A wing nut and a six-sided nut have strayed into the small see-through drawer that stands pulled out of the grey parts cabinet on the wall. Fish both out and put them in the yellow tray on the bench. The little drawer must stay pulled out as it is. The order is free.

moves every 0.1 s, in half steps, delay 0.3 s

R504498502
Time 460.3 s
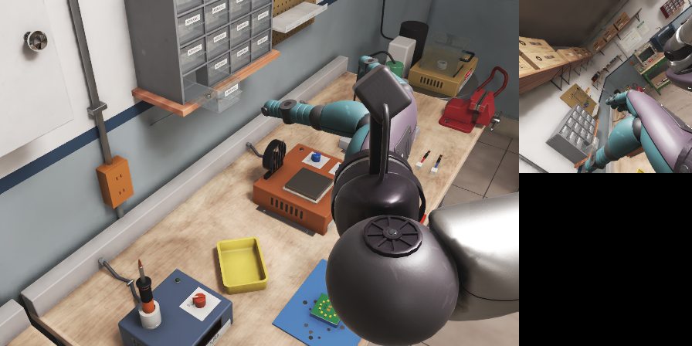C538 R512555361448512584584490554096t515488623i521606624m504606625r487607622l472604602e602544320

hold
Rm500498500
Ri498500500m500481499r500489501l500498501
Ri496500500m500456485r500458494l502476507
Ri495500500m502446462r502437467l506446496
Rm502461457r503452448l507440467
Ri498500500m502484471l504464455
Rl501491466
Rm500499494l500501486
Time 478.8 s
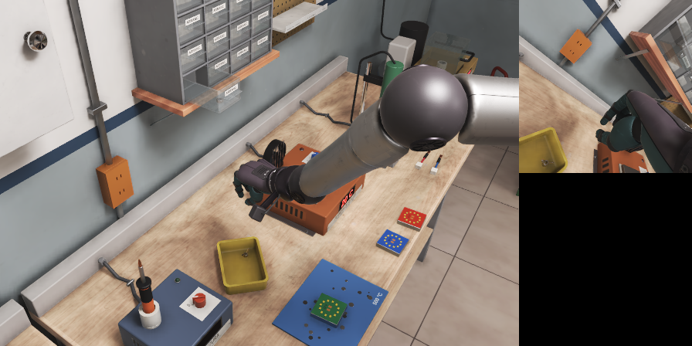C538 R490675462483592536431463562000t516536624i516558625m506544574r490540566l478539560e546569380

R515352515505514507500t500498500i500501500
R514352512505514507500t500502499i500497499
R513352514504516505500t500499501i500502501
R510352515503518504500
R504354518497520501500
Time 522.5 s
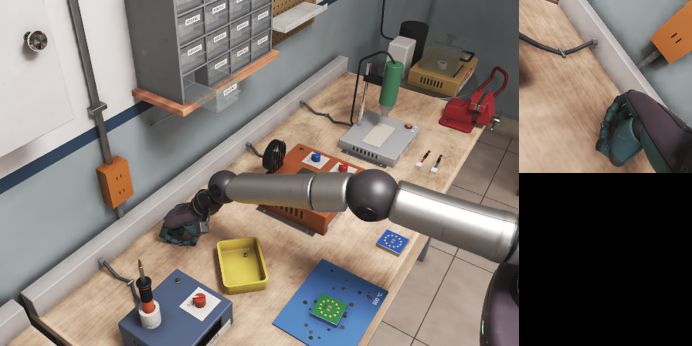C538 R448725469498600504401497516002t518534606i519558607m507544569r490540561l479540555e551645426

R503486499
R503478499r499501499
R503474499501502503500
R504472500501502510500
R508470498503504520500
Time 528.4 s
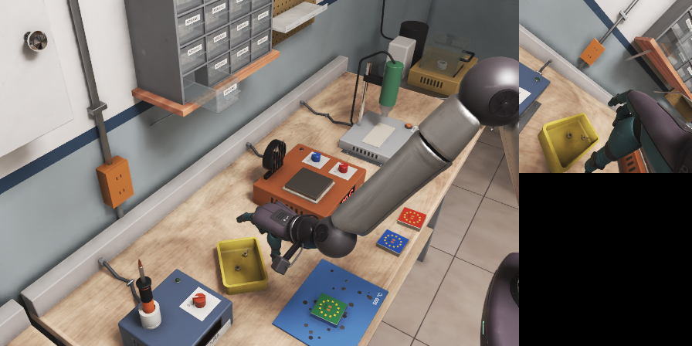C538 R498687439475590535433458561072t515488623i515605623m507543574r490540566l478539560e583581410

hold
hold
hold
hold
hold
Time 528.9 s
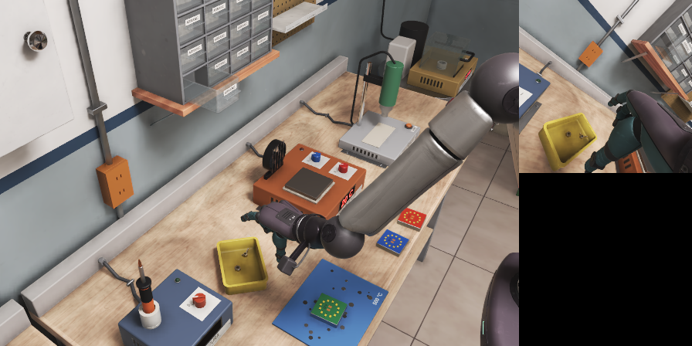C538 R499685437475590535433458561072t515488623i515605623m507543574r490540566l478539560e585579408

R504498502
hold
hold
hold
R502498501
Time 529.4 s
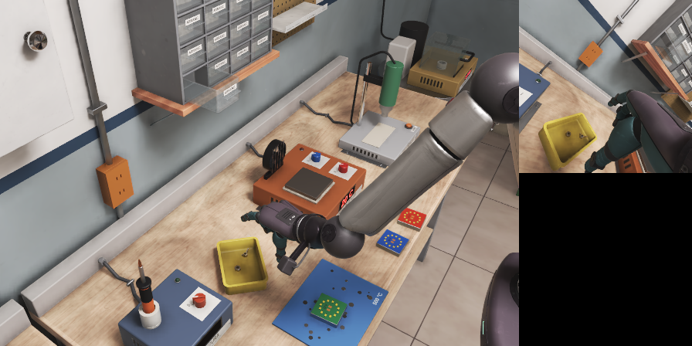C538 R500685437475590535433458561072t515488623i515605623m507543574r490540566l478539560e585579408

hold
hold
hold
hold
hold
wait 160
done
